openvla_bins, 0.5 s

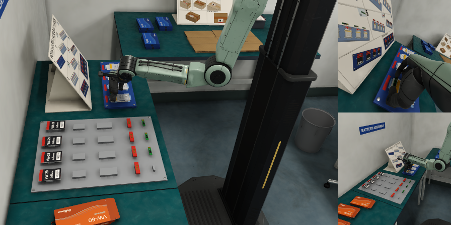R -258 -75 1568, -26 78 56, -18 -61 77, 21, tips 22 28 129, 23 83 131, 8 53 82, -13 49 74. Base. Camera 911, 9 -80 -59

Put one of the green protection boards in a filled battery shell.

127 136 135 130 136 126 40 128 128 128 128 128 128 128 128 128 128 128 128 128 128 128
